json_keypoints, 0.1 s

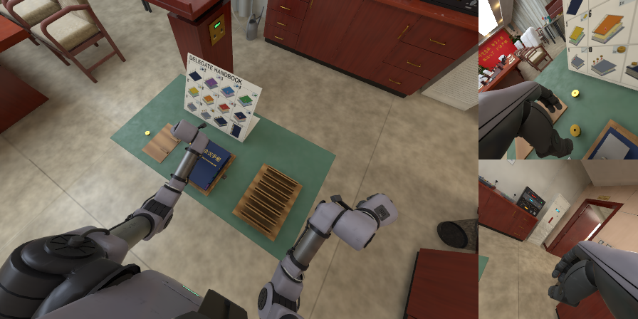R 477 -336 223, 31 -26 -91, 70 -59 41, 15, tips 15 31 125, 22 61 125, 5 62 125, -12 62 121, -31 63 110. L 485 446 76, -1 0 -100, -42 -91 0, 57, tips 15 -12 124, 24 -82 125, 5 -86 125, -11 -40 66, -27 -38 59. Base. Camera 212 25 807, 35 17 -92, 43 -90 0
{"right": {"points": [439.6, -304.9, 333.1, 465.0, -325.5, 216.3, 489.6, -346.2, 230.6], "thumb": [15.2, 31.4, 124.8], "index": [21.7, 61.3, 125.5], "middle": [5.0, 61.8, 125.5], "ring": [-12.1, 62.1, 121.5], "little": [-31.4, 62.9, 109.5]}, "left": {"points": [485.7, 445.6, 196.2, 468.9, 410.5, 76.3, 501.3, 480.6, 76.1], "thumb": [15.0, -11.5, 124.3], "index": [23.6, -81.6, 125.4], "middle": [5.0, -85.7, 125.0], "ring": [-11.3, -40.1, 66.0], "little": [-27.1, -37.9, 59.0]}, "base": [0.0, 0.0, 0.000]}

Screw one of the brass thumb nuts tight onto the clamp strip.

{"right": {"points": [439.3, -305.1, 333.0, 464.8, -325.7, 216.2, 489.4, -346.4, 230.5], "thumb": [15.2, 31.5, 124.7], "index": [21.5, 61.5, 125.5], "middle": [5.0, 62.4, 125.4], "ring": [-12.2, 61.2, 121.1], "little": [-31.2, 62.9, 109.5]}, "left": {"points": [486.1, 445.8, 184.8, 473.3, 418.5, 64.8, 498.8, 473.6, 64.9], "thumb": [15.0, -18.9, 124.3], "index": [23.0, -74.8, 125.4], "middle": [5.0, -74.7, 125.0], "ring": [-11.3, -39.9, 65.9], "little": [-27.5, -38.4, 58.2]}}
